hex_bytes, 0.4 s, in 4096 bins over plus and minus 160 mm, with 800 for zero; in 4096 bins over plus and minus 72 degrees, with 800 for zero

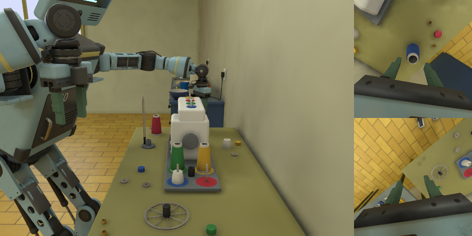R -246 174 642, 0 100 0, 43 0 90, 56. L 138 373 1551, 0 100 0, -47 0 88, 60. Base. Camera 517, 0 27 96, 100 0 0

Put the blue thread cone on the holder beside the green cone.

8008008008008008007E17FA80387480080080074A800800800
